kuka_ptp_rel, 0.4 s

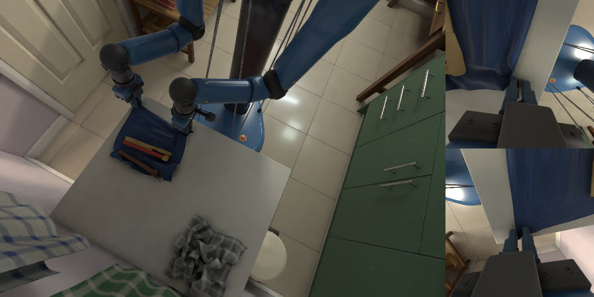R joints 14 -10 122 1 -108 -104, 369 -287 798, 8 0 -100, 100 0 8, 13. L joints -46 7 104 -4 -108 -45, 370 -65 798, 8 0 -100, -100 0 -8, 13. Torso joints 635. Base. Camera 605 140 1521, -30 -6 -95, -45 89 8

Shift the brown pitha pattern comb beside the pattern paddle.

R: PTP_REL {A1 0.75, A2 -1.69, A3 1.60, A4 -0.02, A5 -0.33, A6 -0.77}
L: PTP_REL {A1 -1.23, A2 -1.27, A3 1.45, A4 0.21, A5 -0.43, A6 0.75}
L: GRIP(12.8)
